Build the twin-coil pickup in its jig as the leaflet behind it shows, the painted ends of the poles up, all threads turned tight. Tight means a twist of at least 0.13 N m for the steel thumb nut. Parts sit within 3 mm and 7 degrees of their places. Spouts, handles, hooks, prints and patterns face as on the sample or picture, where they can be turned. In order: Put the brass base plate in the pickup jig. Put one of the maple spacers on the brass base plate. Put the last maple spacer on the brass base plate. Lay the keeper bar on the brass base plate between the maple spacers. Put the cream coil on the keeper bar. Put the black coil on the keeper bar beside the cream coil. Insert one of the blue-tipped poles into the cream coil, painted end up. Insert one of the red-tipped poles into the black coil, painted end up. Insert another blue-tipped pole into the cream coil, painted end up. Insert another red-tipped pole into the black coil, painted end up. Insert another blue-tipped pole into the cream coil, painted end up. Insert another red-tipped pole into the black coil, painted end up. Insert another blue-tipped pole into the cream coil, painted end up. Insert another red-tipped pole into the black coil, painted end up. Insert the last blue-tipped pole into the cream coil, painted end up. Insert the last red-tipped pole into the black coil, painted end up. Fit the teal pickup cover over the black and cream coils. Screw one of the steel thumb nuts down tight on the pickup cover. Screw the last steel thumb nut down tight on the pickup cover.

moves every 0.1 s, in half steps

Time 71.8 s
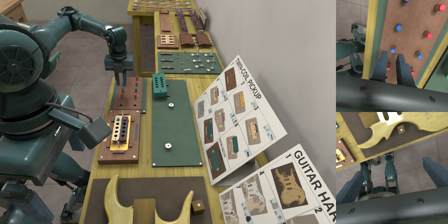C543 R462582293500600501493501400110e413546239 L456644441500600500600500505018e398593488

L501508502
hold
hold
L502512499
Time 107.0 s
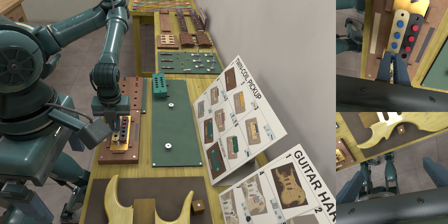C543 R462582293500600500493500400110e413545239 L461642373501600499600500506008e457567446

L500534500e507512492
L498532501e506508493
L498522501
L498520501
L498518501
L498510501
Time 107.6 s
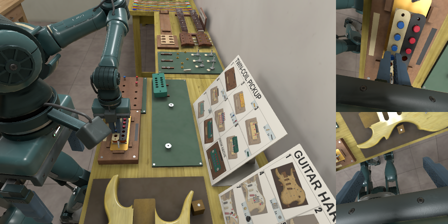C543 R462582293500600500493500400110e413546239 L461644373501600499600499506008e458567446

L498504501
L498502501
hold
hold
L498502501501500502510
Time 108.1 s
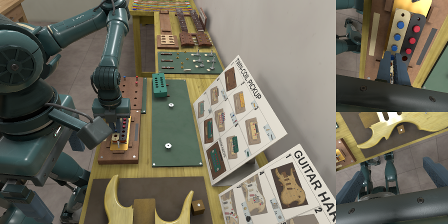C543 R462582293500600501493500400110e413546239 L461644373500600499600500506008e458567446

hold
hold
hold
L500488500
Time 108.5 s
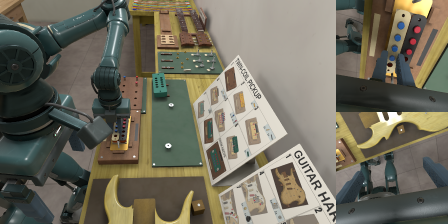C543 R462582293500600500493500400110e413546239 L461645374500600500600500506018e458567446

L501470502
L503464525
L508476565
L511490596
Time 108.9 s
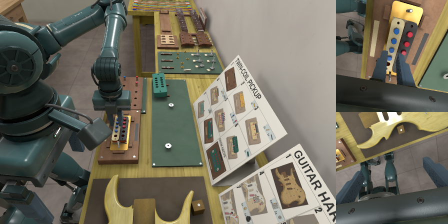C543 R462582293500600501493501400110e413546239 L461639379500600500600500506018e453566453

L512498609e427522595
L512500609500502500500e420526589
L512500609e416532580
L512500609e415540570
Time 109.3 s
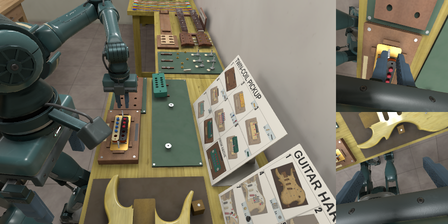C543 R462582293500600501493501400110e413545239 L464638402500600499600500505018e437572472

L512502609e415540559
L510500610
L511500607
L512500609
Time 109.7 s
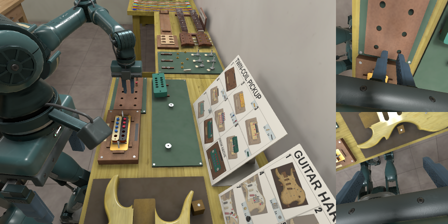C543 R462582293500600501493501400110e413546239 L467638425500600499600500505018e419581483

L512502609
L511504607501500502500
L512510602
L511520583
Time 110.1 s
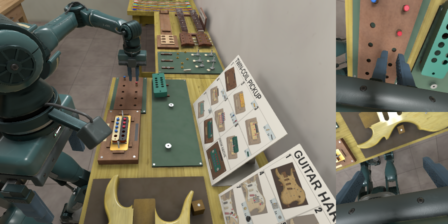C543 R462582293500600501493501400110e413546239 L469639444500600499600501505018e406588487

L507534549
L502532519
L502518504
hold
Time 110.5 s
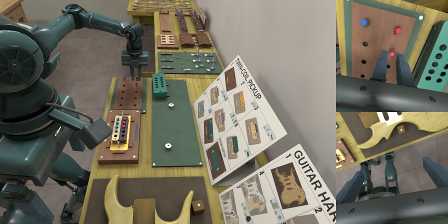C543 R462582293500600501493501400110e413546239 L471645453499600499600501505018e403590487

hold
L500498500
L500506500
L499518498
L499524498
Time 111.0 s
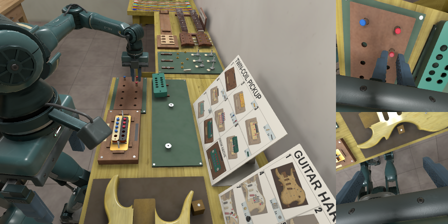C543 R462582293500600500493500400110e413546239 L471646453500600500600500505018e404590487

L499520498
L500512500
L500506500
hold
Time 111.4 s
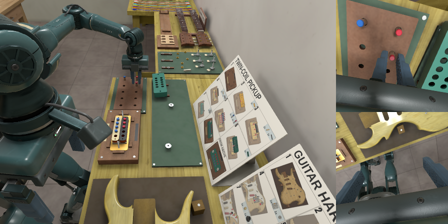C543 R462582293500600500493500400110e413546239 L471649453500600500600501505018e404590487

hold
hold
L500498500500500500483
hold
hold
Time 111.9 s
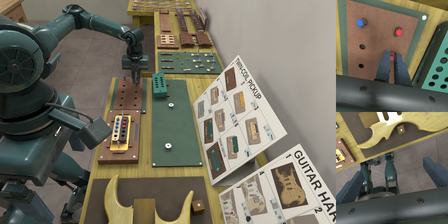C543 R462582293500600500493500400110e413546239 L471649453500600500600500505009e404590487

hold
hold
hold
L501490497
L501470497
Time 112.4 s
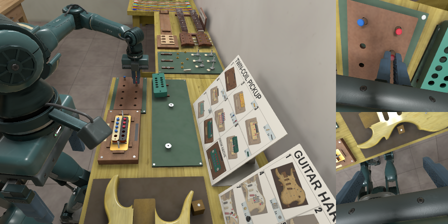C543 R462582293500600500493500400110e413546239 L471648453499600500600501505008e404590487

L499448483
L499434454499500498500
L497440427
L498460404e552458485
